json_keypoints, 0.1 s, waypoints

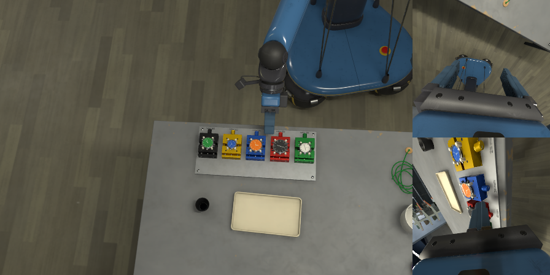R 593 -466 899, 65 -15 -75, -73 17 -67, 0. L 530 -27 1057, 1 -1 -100, 1 -100 1, 94. Camera 1078 -572 2218, -35 -6 -94, 13 99 -11
{"right": {"points": [515.2, -449.0, 988.4, 600.6, -468.1, 905.7, 586.1, -464.8, 892.3]}, "left": {"points": [529.1, -26.4, 1176.7, 530.7, -84.3, 1057.1, 530.0, 29.7, 1056.2]}}

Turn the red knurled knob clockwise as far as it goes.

{"right": {"points": [526.0, -405.9, 982.6, 611.7, -424.5, 900.1, 596.5, -421.2, 886.1]}, "left": {"points": [528.6, -22.7, 1176.7, 530.2, -80.9, 1057.3, 529.5, 33.1, 1056.1]}}
